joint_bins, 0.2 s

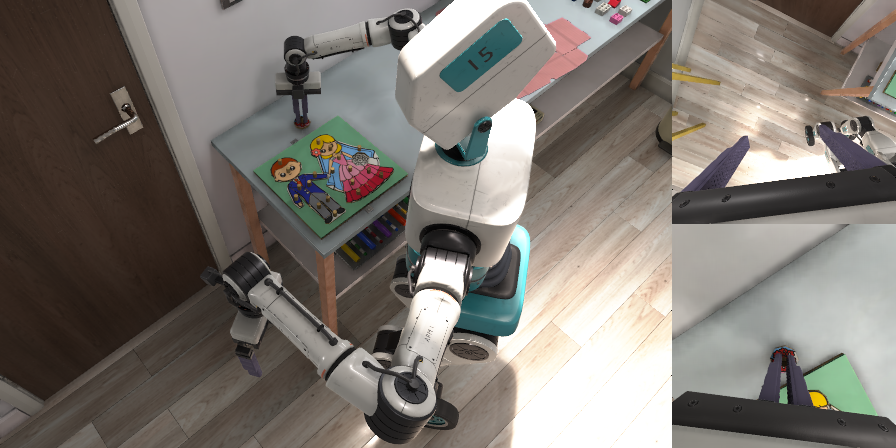R joints 84 48 -97 67 -90 77 -88, 556 -378 33, 0 0 -100, -95 -31 0, 10. L joints -3 112 16 113 115 -92 27, 349 404 267, 0 0 -100, 0 -100 0, 128. Torso joints 309. Base. Camera 84 754 1304, 17 -52 -84, -96 -28 -2

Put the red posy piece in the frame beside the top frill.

135 132 130 136 129 136 132 0 128 128 128 128 128 128 128 255 128 128 128 128
